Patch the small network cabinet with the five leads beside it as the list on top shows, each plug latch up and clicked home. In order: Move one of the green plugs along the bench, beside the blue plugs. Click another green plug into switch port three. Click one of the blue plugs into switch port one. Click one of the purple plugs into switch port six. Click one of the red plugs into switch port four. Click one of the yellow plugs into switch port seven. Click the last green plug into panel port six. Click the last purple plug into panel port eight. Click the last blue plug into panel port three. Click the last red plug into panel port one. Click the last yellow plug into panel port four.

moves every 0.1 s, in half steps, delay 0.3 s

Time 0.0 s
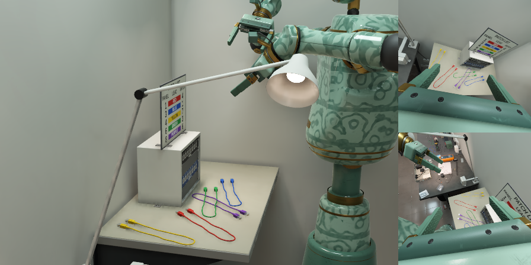C514 R541532689459564435410482539110e564535787 L532553622438562548537469587110e617523545

hold
B496501500
B486503500
R504498499 L504498499 B473505500
B460507500
B452509500
B448510500
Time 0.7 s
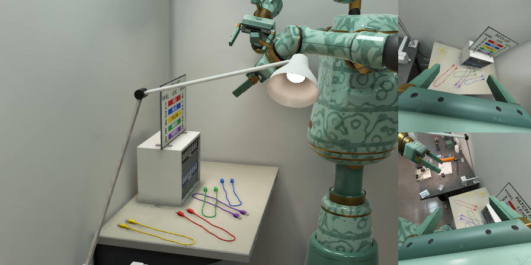C514 R545533688459565435410483539110e570535785 L536554621438562548537469587110e623523543

B449510500
B453509500
B460508500
B471506500
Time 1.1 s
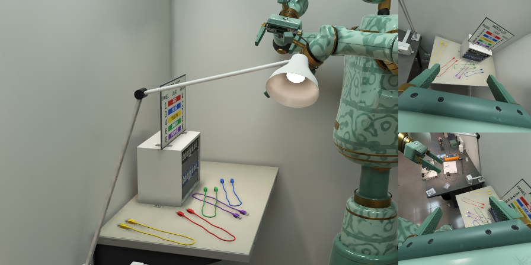C514 R569532682459564435410482539110e592535780 L560553615438561548537469587110e645523538

B484503500
hold
hold
hold
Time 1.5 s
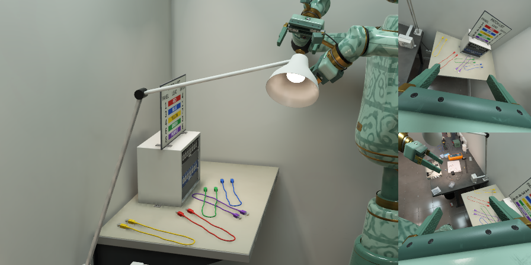C514 R583532679459564436410481539110e605535777 L574553612437561548538469587110e658523534

hold
hold
hold
hold
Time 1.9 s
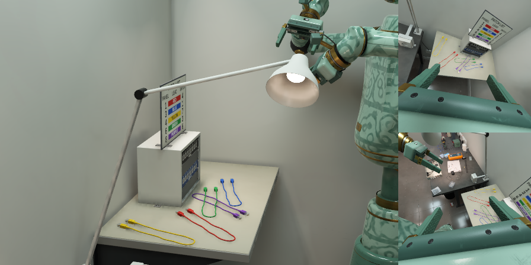C514 R581532679459564435410482539110e605535777 L572553612438562548537469587110e658523534

hold
hold
hold
R502502501 L502502501
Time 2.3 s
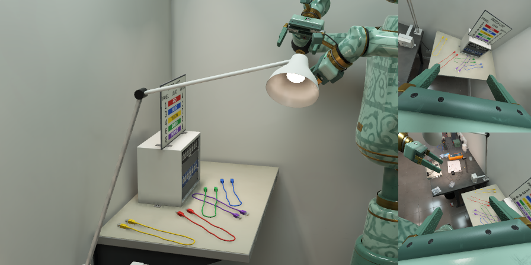C514 R581532679459564435410482539110e605535777 L573553612438562548537469587110e658523534

R500510500e501504503 L500510500e500506500
R500522500e501512504 L500522500e502516501
R500532500e498524506 L500532500e502524501
R500540500e498534506 L500540500e499530502
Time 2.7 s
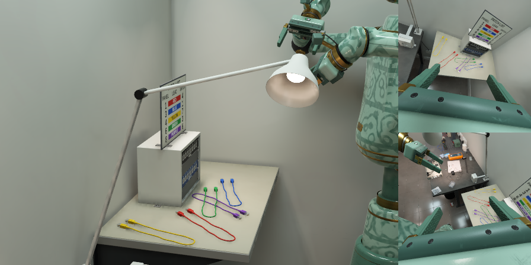C514 R582533679459564435410482539110e605535777 L573555612438562548537469587110e658524534

R500548500e498538506 L500548500e499530502
R500550500e498540506 L500550500e499528502
R500544500e497538503 L502546501e499528502
R500532500e495530503 L502532501e499526502
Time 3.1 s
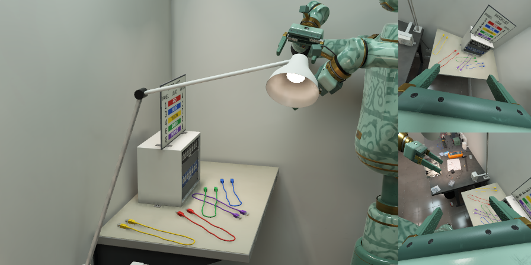C514 R581543679459564435410482539110e605542778 L572564612438562548537469587110e658530535

R502534501e495532503 L500532500e499526502
R502536501e493534502 L500536500e499528502
R499538502e493536502 L498540499501500498500e497532501
R500540500e493538502 L496544501e493536502
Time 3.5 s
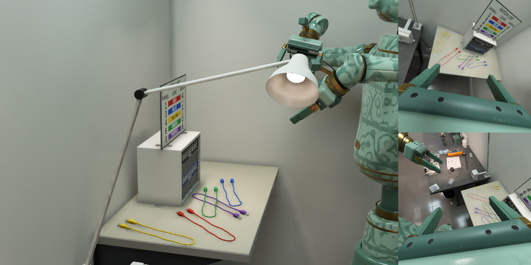C514 R582552679459564435410482539110e604550779 L573573612438562548537469587110e658536535

R500540500e493538502 L496548501499500497500e491540501
R500540500e491538501 L496550501e489542501
R500540500e491540501 L494550500501500496500e489542501
R500538500e491538501 L494548500501500496500e489540501
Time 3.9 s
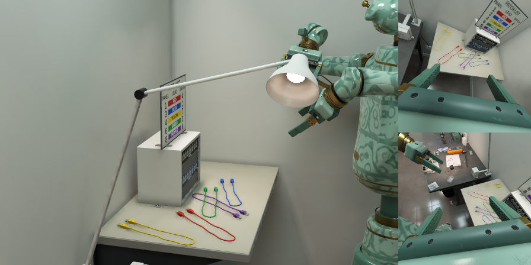C514 R581561679459564435410482539110e603558779 L572583612439563548537469588110e657544535

R502538501e491536501 L496548501499500497500e489540501
R502542501e491538501 L496552501499500497500e487544500
R500538500e491534501 L494548500499500496500e489540501
R500536500e489534501 L494548500e487540502
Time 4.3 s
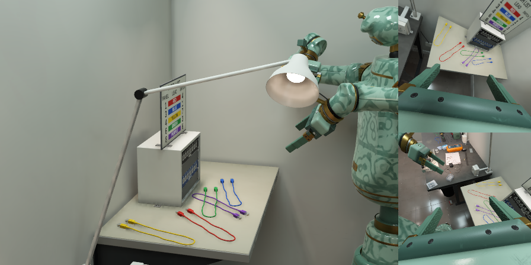C514 R581570679459564435410482539110e601567779 L570594612440564548536468588110e655553535

R503536499e489534501 L493550502501500498500e487540500
R504532499e489530501 L493542502501500498500e489536501
R502522501e488524498 L496528499499500497500e493530502
R502510501e492512499 L500516500
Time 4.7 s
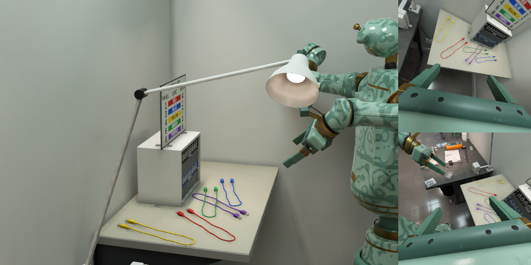C514 R581578679459564435410482539110e599575780 L569605613442565548535467587110e652562535

Re497500501
hold
hold
hold
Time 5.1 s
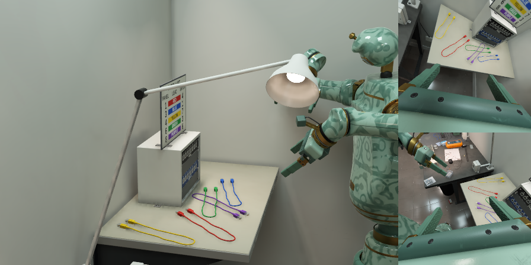C514 R582581679459564435410482539110e597577780 L568609613443566548535467588110e651567536

R500502500
L498502499
L492504497497502501500
L482512496493504502500
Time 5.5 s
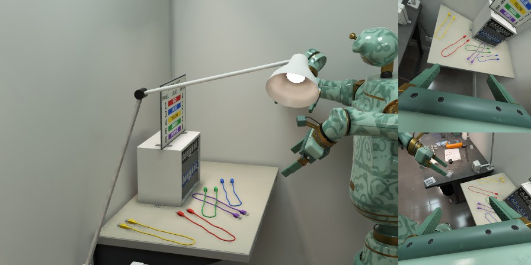C514 R582581679459564435410482539110e597577780 L568609613443566548535467588110e651567536

L470522494489506502500
L459530490484506503500
L450538485482506504500
L444548483480504504500
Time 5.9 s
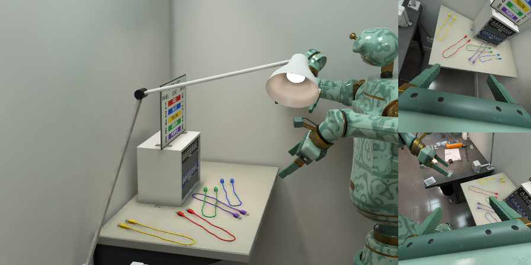C514 R582581679459564436410482539110e597577780 L564612612443568546538472588110e647572535

L443558481476502502500e449604521
L446566479477500499500e453616533
L455574478479498495500e462614542
L465576480479498493500e469604547
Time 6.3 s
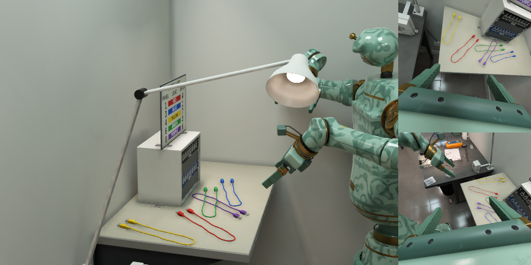C514 R582581679459564436410482539110e597577780 L552623608443573537542487590110e635592538

L477576482482498490500e480592548
L486568485485496489500e486576546
L493554489489496490500e491558539
L500538494492498493500e497538528
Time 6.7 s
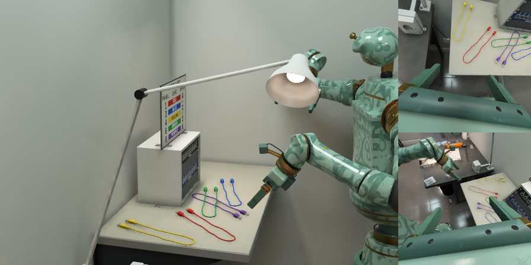C514 R582582679459564436410482539110e597577780 L544639603448581526541497591110e628615548

L501520498495500496500e499520516
L501506498
hold
hold
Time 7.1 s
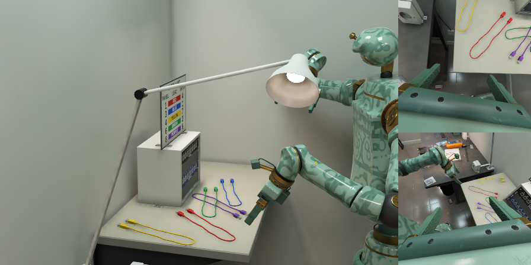C514 R582581679459564435410482539110e597577780 L543648602452585520540501592110e627624554

hold
hold
hold
L502498501
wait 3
B501503495
B505509484
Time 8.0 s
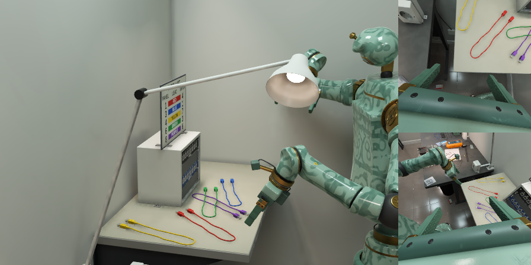C514 R582582679459564435410482539110e597577780 L543648602452585520540501592110e627624554

B509517470
B513524457
B516529447
B518534438
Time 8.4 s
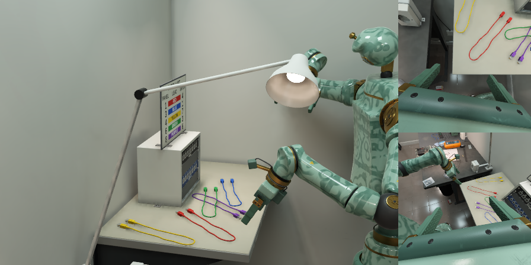C514 R580581680456564438412482544110e600577779 L538648605453585522544501590110e619624553

B520537433
B522539429
B523539428
B522539428
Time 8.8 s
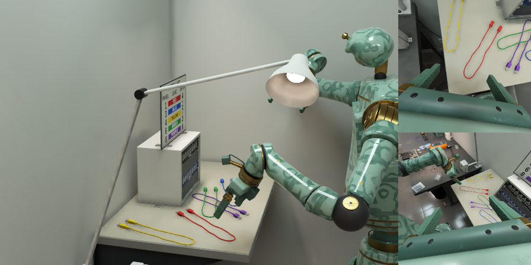C514 R574581683445564447422482559110e612577777 L518648617458585531560501580110e589624551

B520537433
L502498501 B518533440
B515528450
B512522461
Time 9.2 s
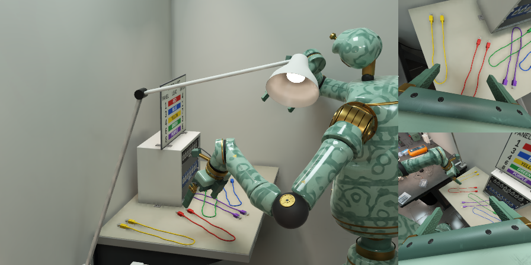C514 R567582689435564460436482575110e625577772 L498648636466586539576501565110e553624556

B508514473
B504507486
hold
hold
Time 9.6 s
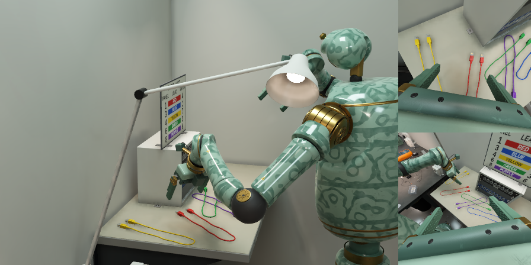C514 R563582692430565469446482582110e632577768 L488649649471586543584501555110e533624563

hold
hold
hold
hold
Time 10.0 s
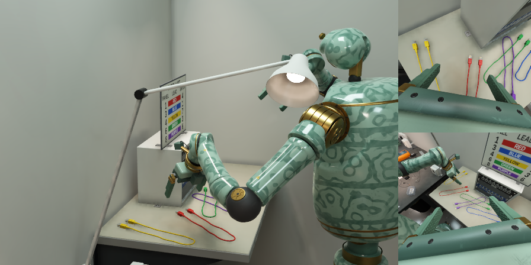C514 R564582693430564469447482583110e632577768 L488648650471585543584501555110e532624563

hold
R501500496500498500500
R501498490497494501500
R500498481495488503500
R501498471495480503500e496508499
R503494461492474504500e496508499
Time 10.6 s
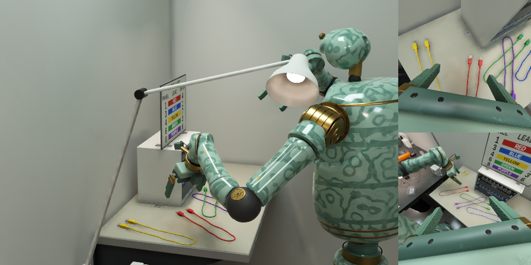C514 R564582692430564468446482582110e632578768 L488648650471585543584501555110e532624563

R505490453487472506500e494516498
R505484447482466511500e493524496
R507476443478464514500e491526495
R509464442473462516500e491530495
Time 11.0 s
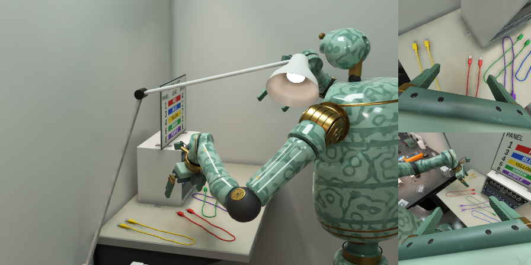C514 R564581685435560454434485573110e631580767 L488648650471585543584501555110e532624563

R511452443466462520500e492536493
R509440448458466524500e492540493
R505428460453472526500e491542490
R498416476445480530500e492544487
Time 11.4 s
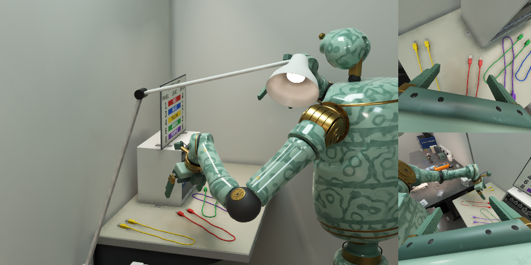C514 R566574672446543427417488554110e628587766 L488648650471585543584501555110e532624563

R489406494441488531500e494546487
R476402519435500529500e492550485
R461406548432512527500e495552484
R445420574432524521500e496552482
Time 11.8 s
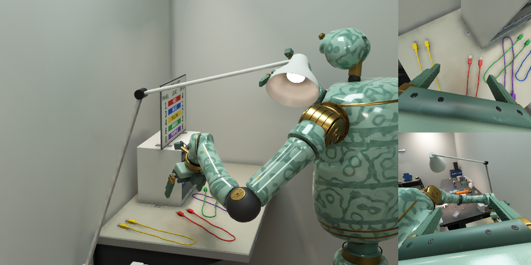C514 R566558665457502410410488542110e626595763 L488648650471585543584501555110e532624563

R432438600432536513500e497554478
R421466621437548506500e499554477
R411500637441558495500e500554475
R406538647448564480500e501552473
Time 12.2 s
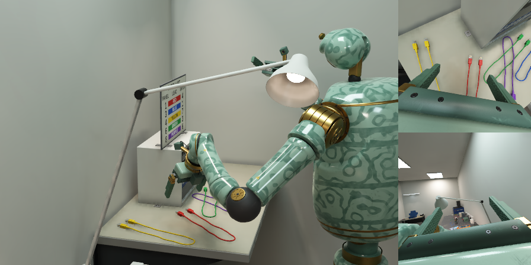C514 R556538677451451428418497557110e625606760 L488648650471585543584501555110e532624563

R408576646456564468500e503550473
R417612639464564458500e503548472
R432640625472562446500e506546470
R448662609479556436500e506544470
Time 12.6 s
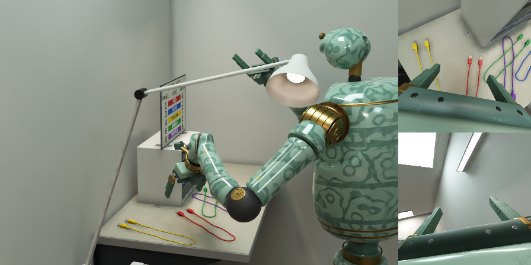C514 R536541708426436480451532581110e626617754 L488648650471585543584501555110e532624563

R469674586487548432500e508542471
R488682568493538428500e508538471
R505678548495528427500e510534472
R519672532499522428500e508532471
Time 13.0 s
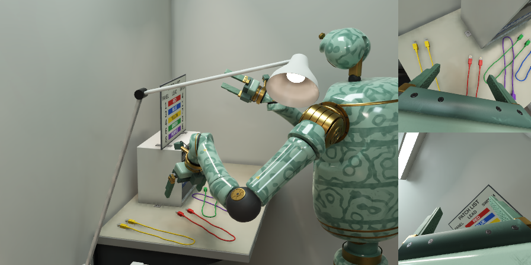C514 R522573734407473526507556583110e628627748 L488648650471585543584501555110e532624563

R529654514502514431500e507528473
R537638504502506433500e506526475
R540618499502500439500e505522479
R542600495503498448500e506520481
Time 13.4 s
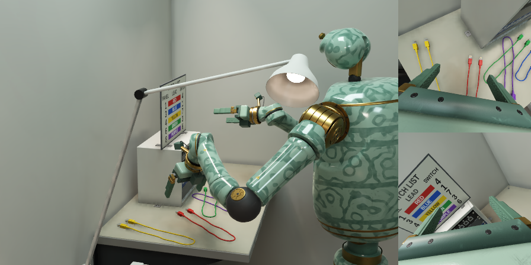C514 R523612743414523545551540576110e630634742 L488648650471585543584501555110e532624563

R539582492502496456500e506516483
R535566491502494463500e505512485
R529548491501494471500e504510489
R522534493501496479500e501508492
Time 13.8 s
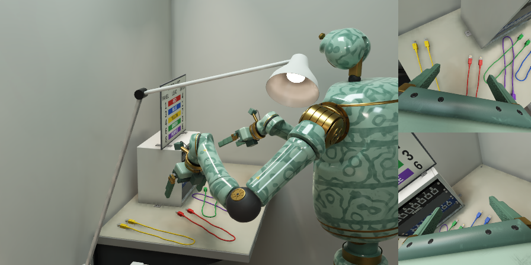C514 R532637743431556546562514577110e632638738 L488648650471586543584501555110e532624563

R512520496500498487500e500504494
R505506497
hold
hold
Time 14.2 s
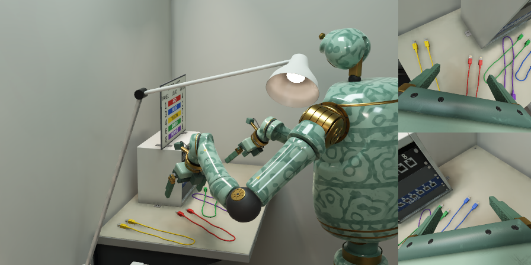C514 R537647741442568544560500580110e633640736 L488648650471586543584501555110e532624563

hold
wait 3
R502498501
hold
hold
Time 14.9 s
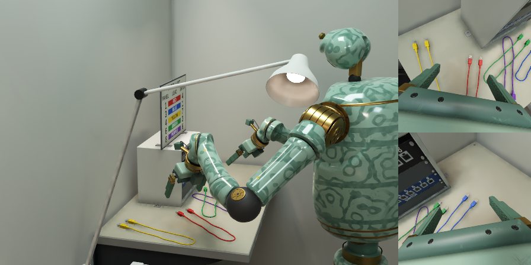C514 R538648741442569544560500580110e633640736 L488648650471585543584501555110e532624563

R499500497498500499493
R496502494499504497473
R492504491499508497500
R490508486499510497473
R489510483499512497500
R486510480497514497480
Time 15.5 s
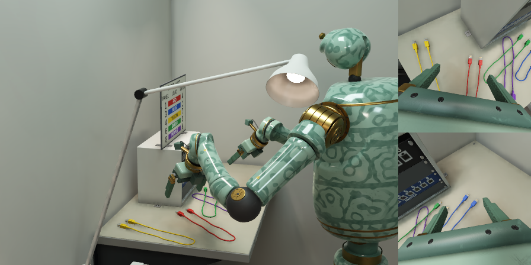C514 R537648740444570545563500578083e630640734 L488648650471585543584501555110e532624563

R481512476495518496500
R476514471495524496491
R469516460494532494500
R462518451490538492500
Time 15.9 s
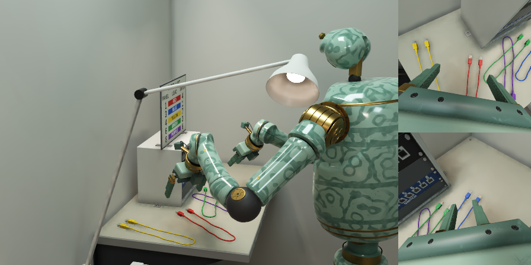C514 R533651736452573549571500571035e623641726 L488648650471586543584501555110e532624563

R459522448489540494500
R458524450489540494500
R469526462491532495500e446456454
R479526476494522498500e463464483
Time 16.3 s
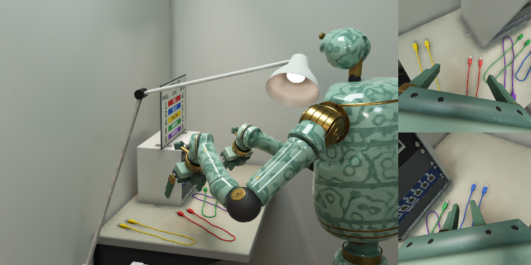C514 R525656726470579554587500548026e608637709 L488648650471586543584501555110e532624563

R488522492496510501500e483480501
R496516501497502501500e496494505
R499508502e499500504
R500502500500500500500
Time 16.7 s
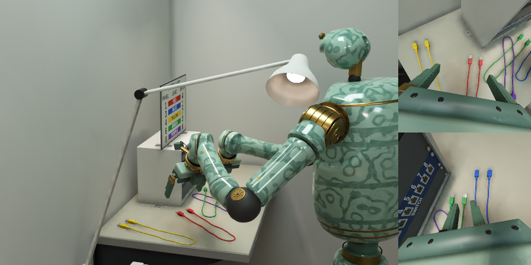C514 R519662720482582554595500532026e600629703 L488648650471585543584501555110e532624563

hold
R502498501
hold
R502500501
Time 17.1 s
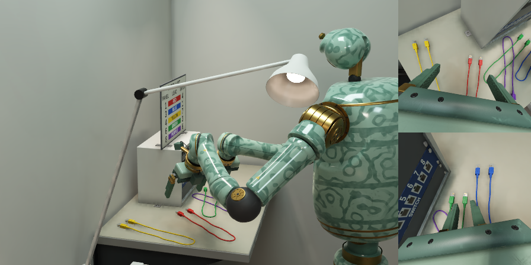C514 R519663720482582554595500532026e599629703 L488648650471585543584501555110e532624563

R499508504
R497516509500500500504
R495528515
R494536519
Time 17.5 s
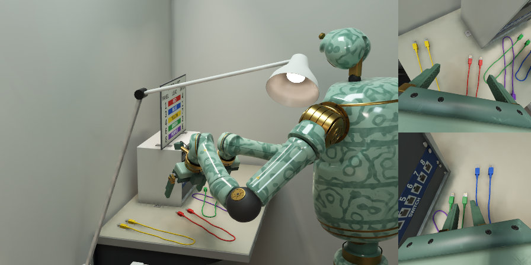C514 R519663721482582554595500532026e599629704 L488648650471585543584501555110e532624563

R495532515
R497526508
R499520502
R500512500
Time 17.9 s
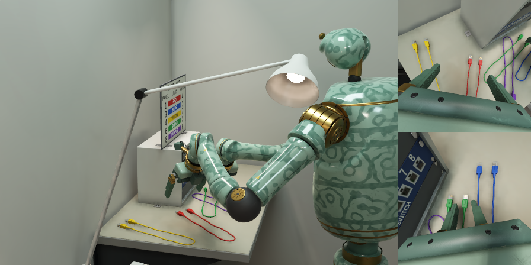C514 R518670724482582554595499532030e599628706 L488648650471585543584501555110e532624563

hold
hold
R503498499500502500469
hold
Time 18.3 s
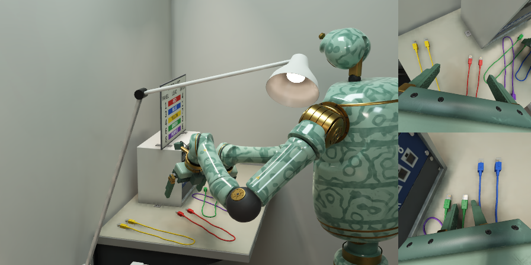C514 R517674724482582554595500532030e599628706 L488648650471585543584501555110e532624563

R500500500
hold
hold
hold
